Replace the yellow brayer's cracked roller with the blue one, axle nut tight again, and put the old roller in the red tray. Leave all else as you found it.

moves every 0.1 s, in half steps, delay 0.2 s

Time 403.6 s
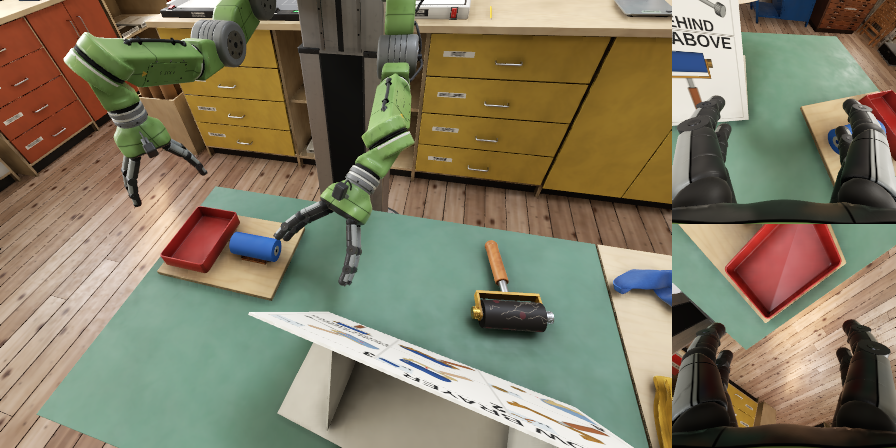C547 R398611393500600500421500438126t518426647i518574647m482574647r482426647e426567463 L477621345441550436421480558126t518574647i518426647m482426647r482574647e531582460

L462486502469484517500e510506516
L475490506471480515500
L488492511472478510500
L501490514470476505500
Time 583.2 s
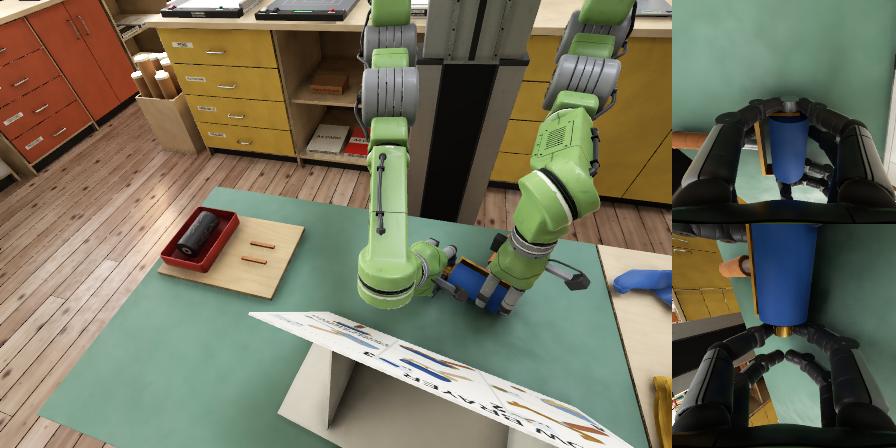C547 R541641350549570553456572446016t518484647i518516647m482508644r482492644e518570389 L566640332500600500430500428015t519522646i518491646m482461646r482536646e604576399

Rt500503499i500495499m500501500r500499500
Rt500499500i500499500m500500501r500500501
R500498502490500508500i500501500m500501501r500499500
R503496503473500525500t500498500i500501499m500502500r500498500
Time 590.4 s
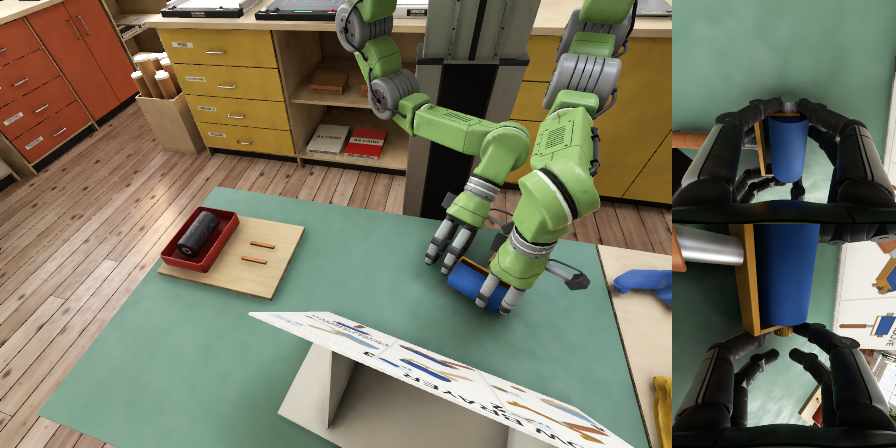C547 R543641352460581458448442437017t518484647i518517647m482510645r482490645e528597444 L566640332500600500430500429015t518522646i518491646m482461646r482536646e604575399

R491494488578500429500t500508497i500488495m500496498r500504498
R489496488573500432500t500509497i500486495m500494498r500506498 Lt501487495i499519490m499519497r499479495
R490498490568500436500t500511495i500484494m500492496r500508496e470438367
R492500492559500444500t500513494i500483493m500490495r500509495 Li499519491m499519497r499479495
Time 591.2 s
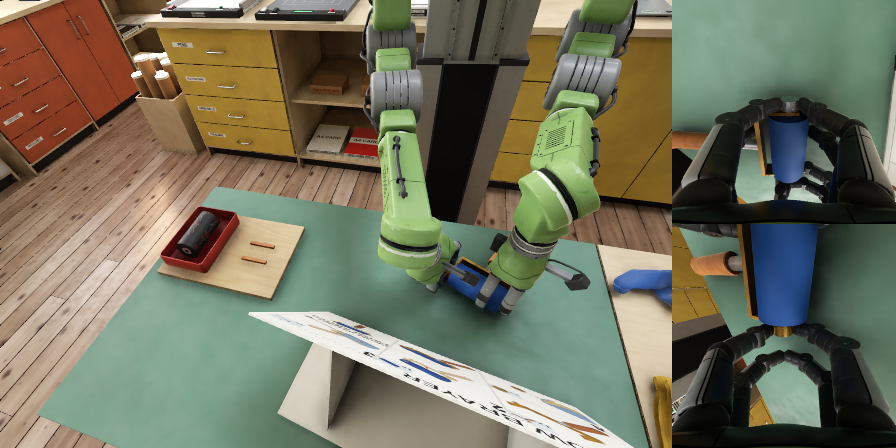C547 R542642351543577547451564440015t518484646i518515646m482506643r482494643e520574396 L566640332500600500430500428015t519522646i518491646m482461646r482536646e604576399

Rt500509497i500490497m500497499r500503499
R500496502t500506498i500493498m500500501r500500501
hold
Rt500505498r500499500e499516506
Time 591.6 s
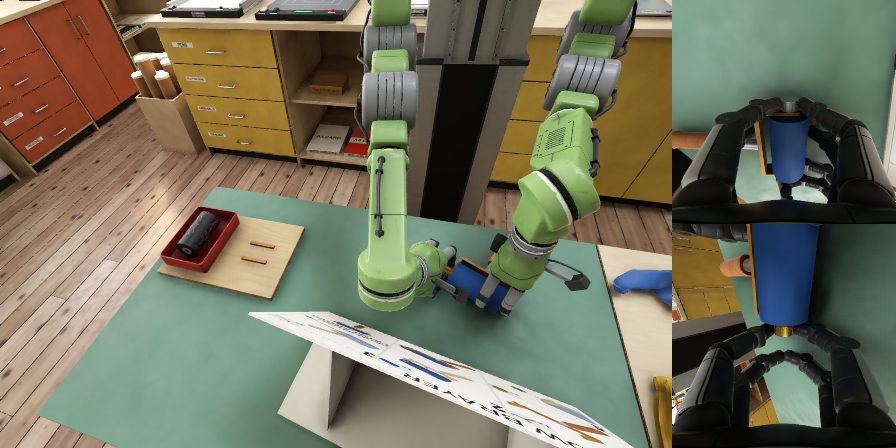C547 R541641350549569553457572446016t518484647i518516647m482506644r482493644e518571389 L566640332500600500430500428015t519522646i518491646m482461646r482536646e604576399

Ri500493498m500500499
Rt500505498i500494498m500501500r500499500
hold
Rt500506497i500491496m500499499r500502499
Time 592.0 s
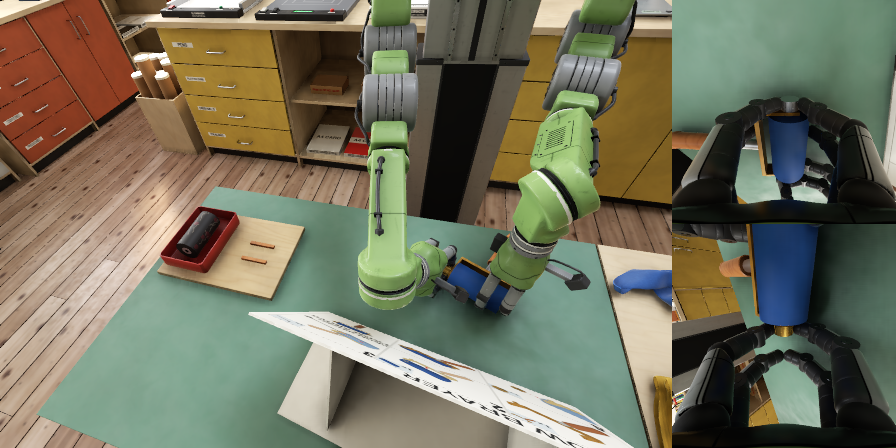C547 R541641350549569553457572446017t518484646i518517646m482507644r482492644e518572390 L566640332500600500430500428015t519521646i518491646m482461646r482536646e604576399

Rt500504498i500495498m500499499r500501499
Rt500501500i500499500m500499500r500501500
R500498502490500508500t500499500i500501500m500501500r500499500e505518523
R503496503473500525500t500498500i500502500m500502500r500497500
R506494509461500535500t500498500i500503500m500503500r500497500
R507494513456500541500t500498500i500503500m500504501r500496501
R509496512448500551500t500496500i500504500m500509502r500492502e535542611
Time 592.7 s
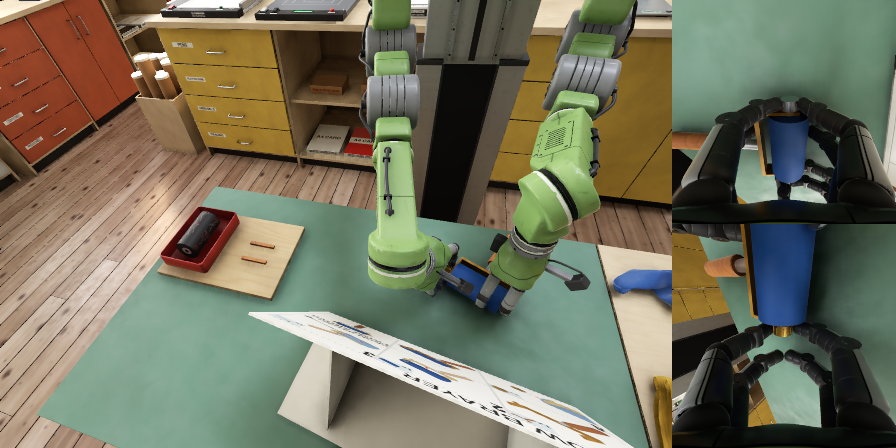C547 R541641350537584539447554434021t518481647i518519647m482509644r482490644e522579402 L566640332500600500430500428015t519521646i518491646m482461646r482536646e604576399

R511496512437500559500t500497500i500502500m500510502r500491502e534542624
R511498512429500567500t500499500m500509502r500492502
R509500512424500570500r500495501
R509502512422500573500m500503501r500497501
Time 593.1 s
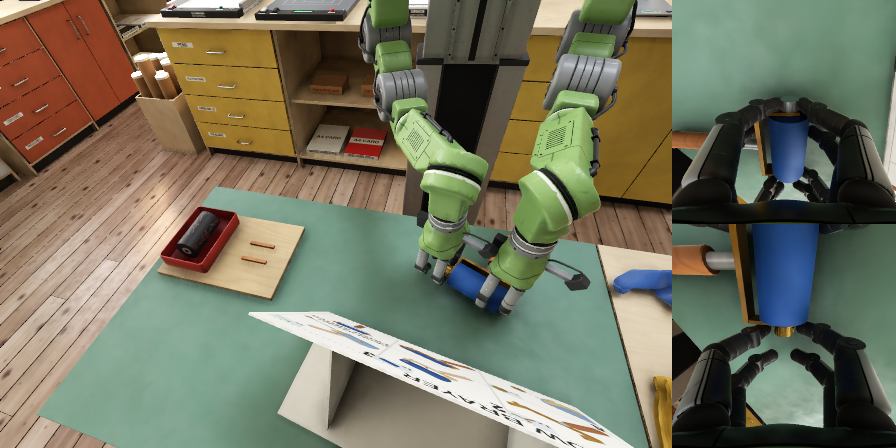C547 R542641351496600496436494424028t518478647i518522647m482518646r482482646e529589429 L566640332500600500430500429015t519522646i518491646m482461646r482536646e604576399

R508506510422500573500
R508506506442498552500m500501500
R505502503474496522500
hold
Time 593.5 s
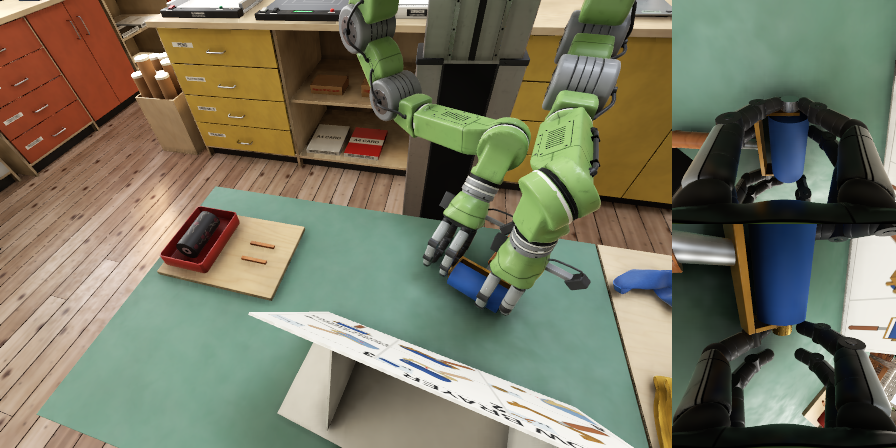C547 R543641352453572449454431444027t518479647i518522647m482521647r482479647e527599446 L566640332500600500430500429015t519522646i518491646m482461646r482536646e604576399

R500502502
hold
hold
hold
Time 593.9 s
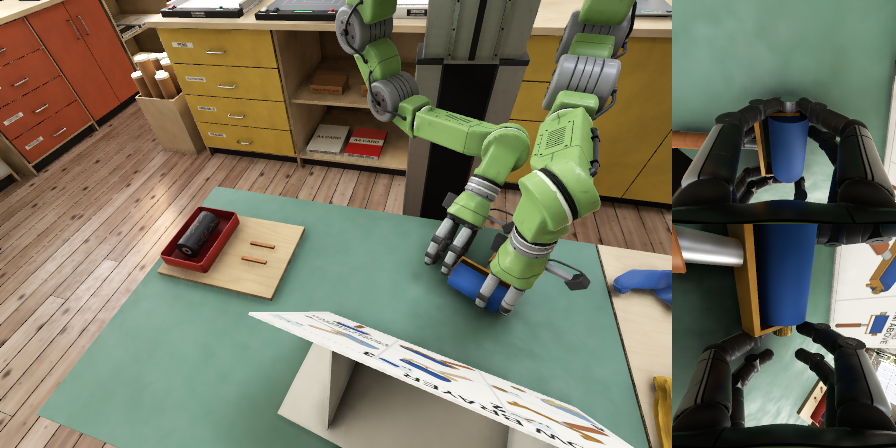C547 R543641352452570447456429445027t518479647i518522647m482521647r482479647e527599447 L566640332500600500430500429015t519521646i518491646m482461646r482536646e604576399

R500500502
hold
R500500502
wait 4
Rt500505500i500496500m500496500r500504500
Rt500506500i500495500m500495500r500505500
Rt500506500i500495500r500505500
Rt500502500i500498500m500495500r500505500
Rt500504498i500495498m500496498r500504498
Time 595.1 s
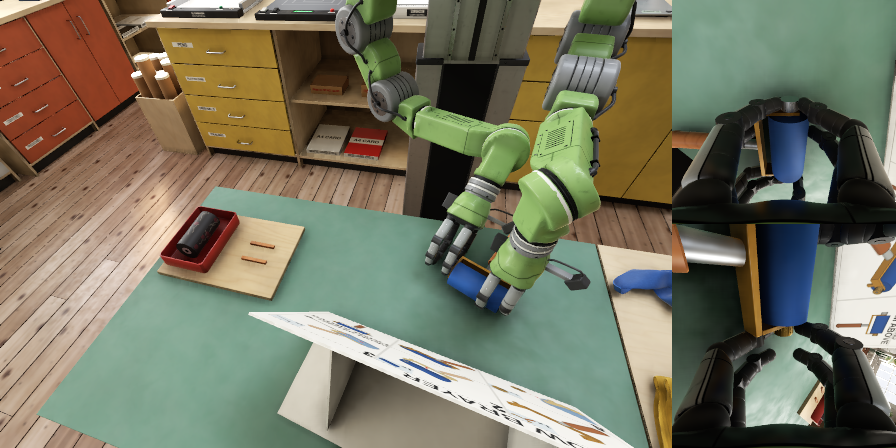C547 R543641352452570448456429445020t518483647i518519647m482517647r482483647e527599447 L566640332500600500430500429015t519521646i518491646m482461646r482536646e604576399

R498498500505502495500t500508496i500489495m500491496r500510496
R495498497532502470500t500513494i500482492m500486493r500514493
R492494494562500445500t500511496i500486495m500490496r500510496
R492494492577500432500t500511496i500484494m500493497r500507497
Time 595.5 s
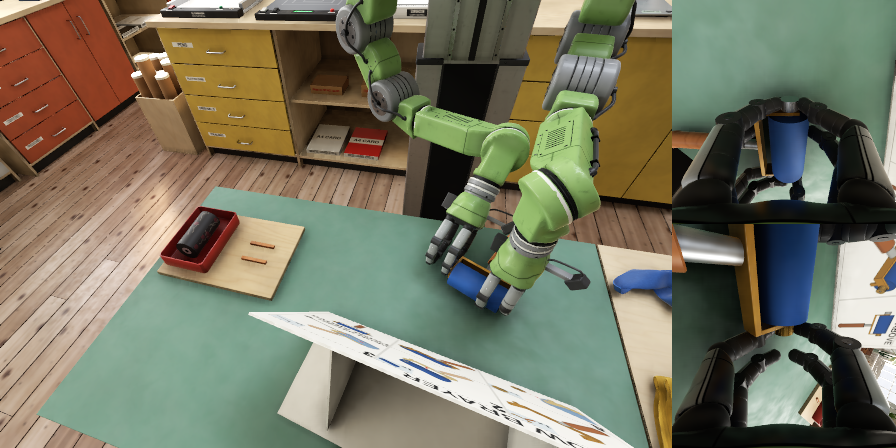C547 R543641352458579455450439439016t518485646i518517646m482508643r482492643e528598445 L566640332500600500430500429015t519522646i518491646m482461646r482536646e604576399

R492496490580500427500t500512495i500483493m500493497r500507497
R489498488573500430500t500512495i500481493m500492497r500508497
R489500488568500436500e473438369
R492500492563500443500r500508496e467440370
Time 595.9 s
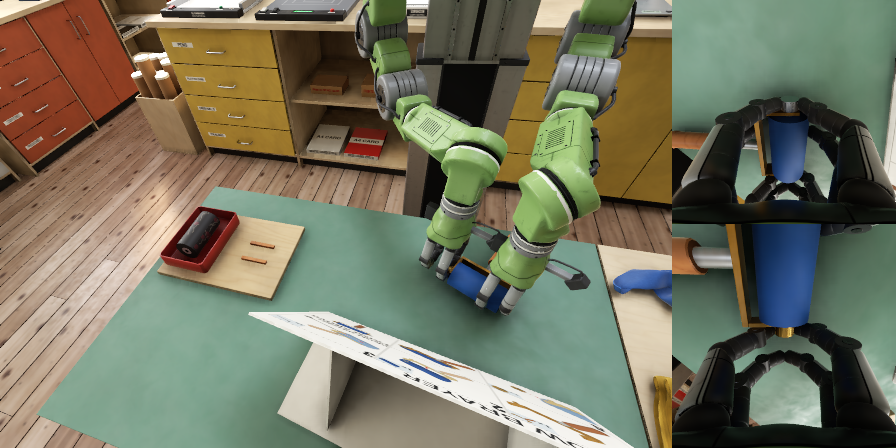C547 R542641351506600507436509424015t518485646i518516645m482506642r482494642e528586423 L566640332500600500430500429015t519521646i518491646m482461646r482536646e604576399

R492502494555500451500e466450383
R495504495548502457500e463460389
R495502497539502463500t500511495i500487495m500496498r500504498
R498498498522500479500i500488495
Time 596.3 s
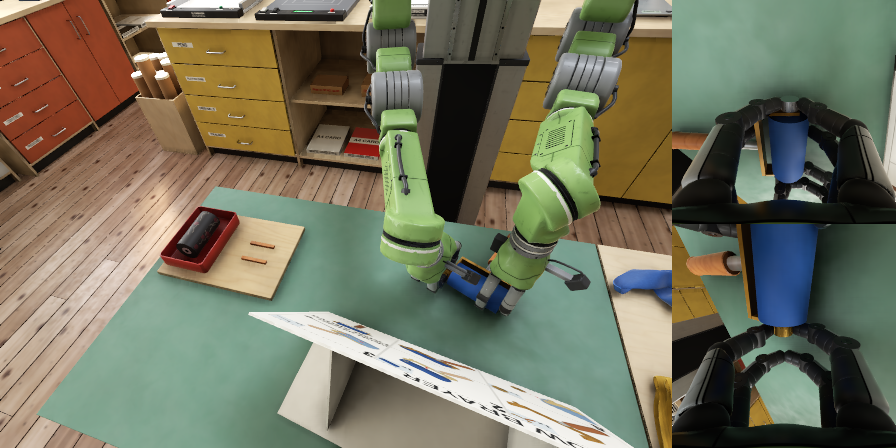C547 R542642350542579545450562439015t518484647i518515646m482506643r482495643e521575397 L566640332500600500430500429015t519521646i518491646m482461646r482536646e604576399

Rt500510496i500490496m500498499r500502499
Rt500507498i500493498m500502501r500499501
Rt500506498i500493498r500498501
Rm500502501
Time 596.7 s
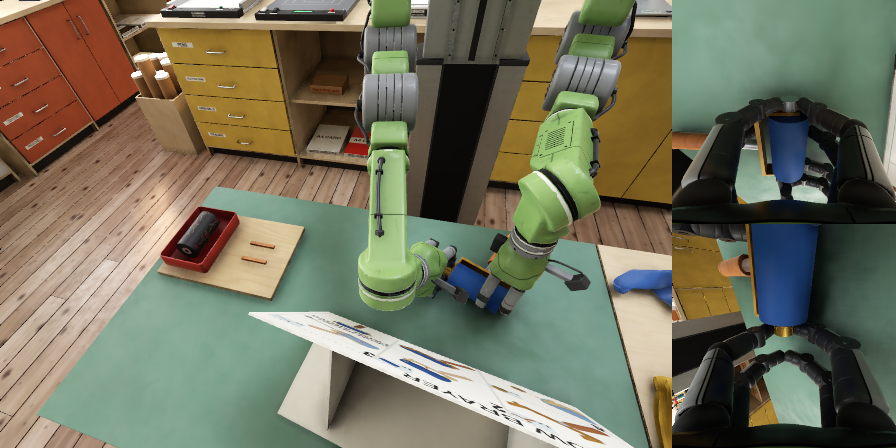C547 R541642350549569553457572446016t518484646i518516646m482507643r482494643e518572390 L566640332500600500430500428015t519521646i518491646m482461646r482536646e604576399

hold
hold
hold
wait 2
R500496500t500505498i500493498
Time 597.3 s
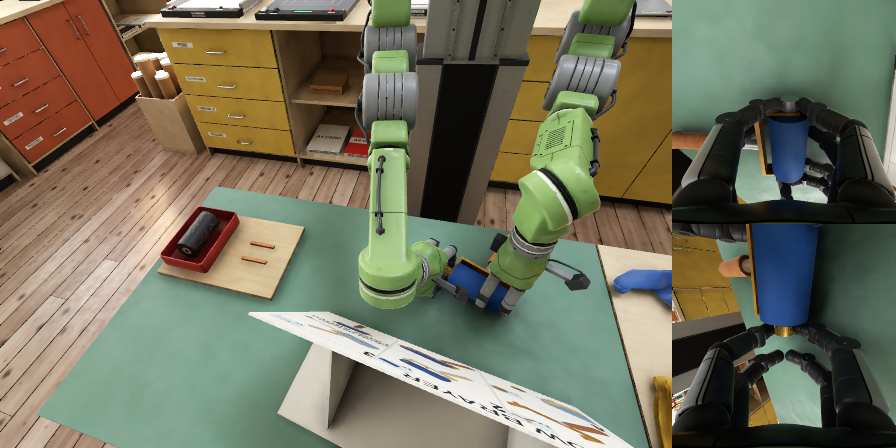C547 R541642350549570553457572445016t518484647i518517646m482509644r482492644e518572390 L566640332500600500430500428015t519521646i518491646m482461646r482536646e604576399

R500496500497500503500t500502499i500497499
R501496504481500517500t500499500i500501500
R504494507464500533500t500499500m500501500r500499500
R506492509458500540500t500499500i500502500m500503500r500497500
R508494510451500546500t500498500i500503500
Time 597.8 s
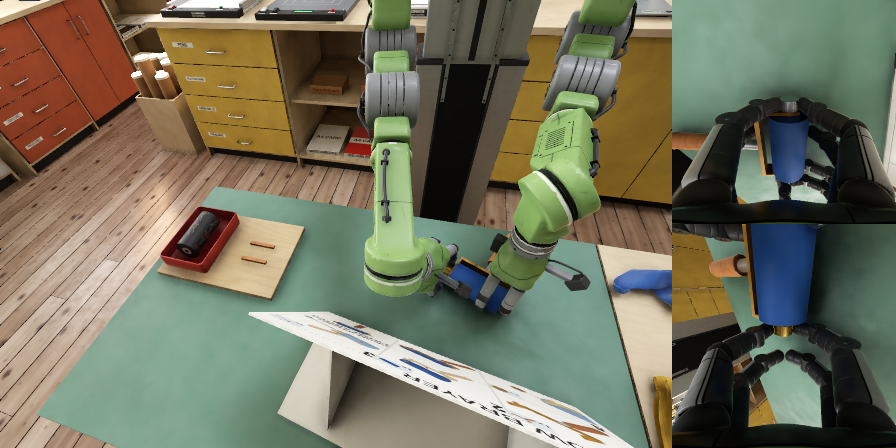C547 R541641350539582542448557436019t518483647i518518647m482509644r482492644e521576400 L566640331500600500430500428015t519521646i518491646m482461646r482536646e604576399

R511498512441500556500t500496500i500504500m500505500r500495500
R511498514430500565500t500496500
R511500514425500570500t500498500i500501500m500504501r500496501
R509502514424500570500m500503501r500496501
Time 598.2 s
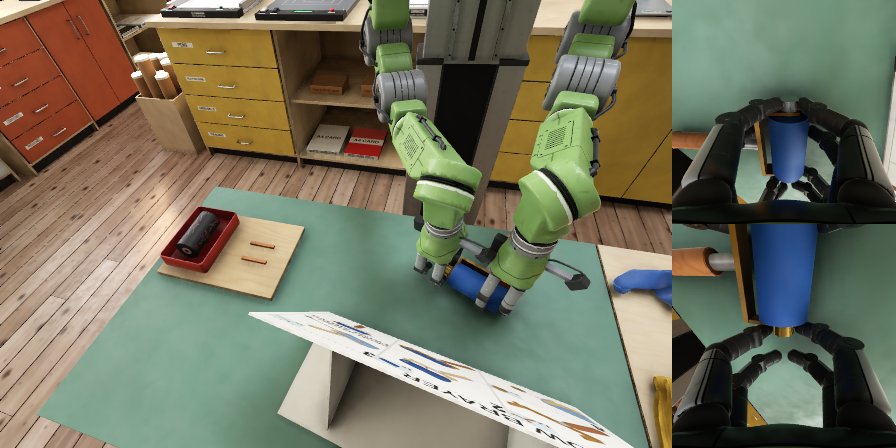C547 R542641351501600501436501424026t518479647i518521647m482513644r482488644e529588426 L566640332500600500430500429015t519521646i518491646m482461646r482536646e604576399

R509506512422498573500m500504502r500495502e488542595
R508506508432498562500
R507502505460498533500m500504501r500496501
Rm500503501r500497501
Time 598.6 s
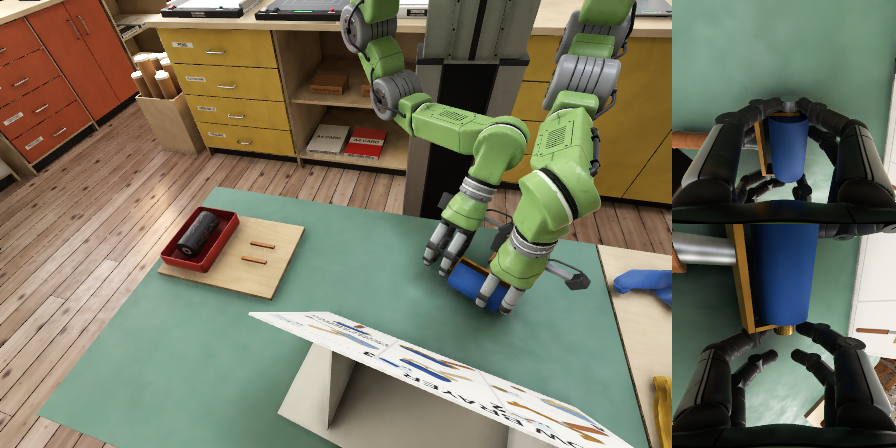C547 R543641352455575452453434442027t518479647i518521647m482517645r482483645e528598446 L566640332500600500430500429015t519521646i518491646m482461646r482536646e604576399

Rm500503501r500497501
hold
hold
R500500502500500502500
R500502502
